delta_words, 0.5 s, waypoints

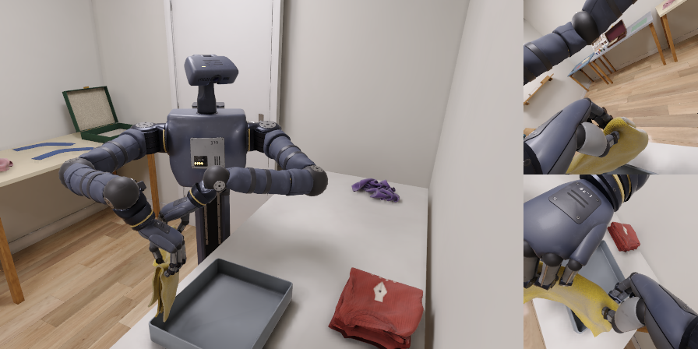R -228 520 701, -14 99 -2, 98 14 11, 6, tips 18 40 122, 19 62 126, 4 59 126, -13 54 122, -28 54 109. L -245 521 841, -13 99 -1, 98 14 12, 5, tips 18 -42 122, 21 -63 126, 3 -60 126, -13 -56 123, -28 -55 110. Base. Camera 742, 1 36 93, 100 -2 0

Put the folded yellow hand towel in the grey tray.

R right 68 down 18 away 21 cw 32 tipleft 2 close 6t501526488i501480493m500491495r501495498l500500500 L right 145 down 19 away 8 cw 28 tipleft 3 close 5t501477489i499520492m501510495r501502499l500500500 B500500500
